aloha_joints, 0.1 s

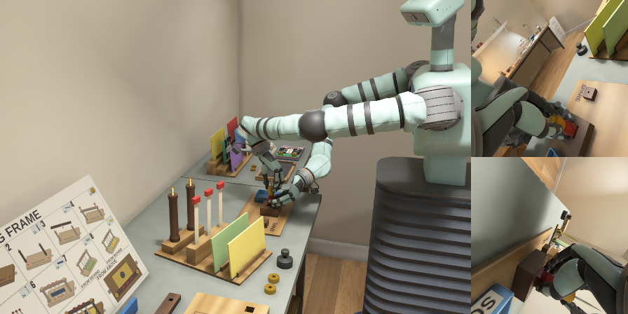R joints 77 16 -107 84 -16 -44 58, 490 129 50, 87 18 -46, -20 98 1, 19, tips 12 22 104, 17 54 106, 2 54 107. L joints 81 21 -79 46 155 -145 -103, 498 133 101, -1 0 -100, 92 -39 -1, 15, tips 12 -24 106, 18 -50 107, 2 -52 108. Torso joints 271. Base. Camera 202 1491 695, 28 -90 -33, -96 -30 0
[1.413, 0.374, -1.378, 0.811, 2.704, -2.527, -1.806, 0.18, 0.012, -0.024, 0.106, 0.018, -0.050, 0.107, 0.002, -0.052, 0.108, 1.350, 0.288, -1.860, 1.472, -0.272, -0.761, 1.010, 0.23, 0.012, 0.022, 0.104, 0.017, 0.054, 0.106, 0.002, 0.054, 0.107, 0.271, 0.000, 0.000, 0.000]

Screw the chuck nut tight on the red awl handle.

[1.410, 0.369, -1.375, 0.833, 2.674, -2.559, -1.854, 0.00, 0.012, -0.045, 0.099, 0.017, -0.039, 0.103, 0.004, -0.039, 0.103, 1.349, 0.283, -1.864, 1.462, -0.272, -0.752, 1.010, 0.05, 0.014, 0.050, 0.094, 0.017, 0.042, 0.102, 0.003, 0.039, 0.101, 0.270, 0.000, 0.000, 0.000]
